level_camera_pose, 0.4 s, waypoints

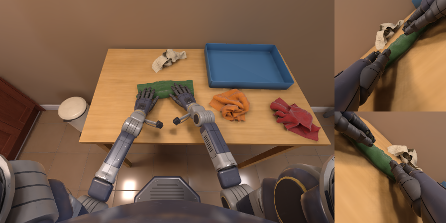R 68 684 442, -13 93 35, -34 -38 86, 31, tips 56 104 74, 27 143 97, 5 156 99, -18 145 97, -40 123 85. L -95 684 415, 6 93 37, -14 38 -91, 29, tips 56 -104 74, 26 -143 97, 4 -153 102, -18 -145 97, -40 -123 85. Base. Head 0 60. Camera 1521, 0 87 50, 100 0 0
R517671360487593535466462586031t500500500i500500500m500500500r500500500l500500500 L476671354506593537486538409029t500500500i500500500m500500500r500500500l500500500 B500500500 E500500

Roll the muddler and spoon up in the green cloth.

R517673360487593534467463587031i500499501m500501499l500500501 L476673354506593537485537408031t500501500l500499499 E497499
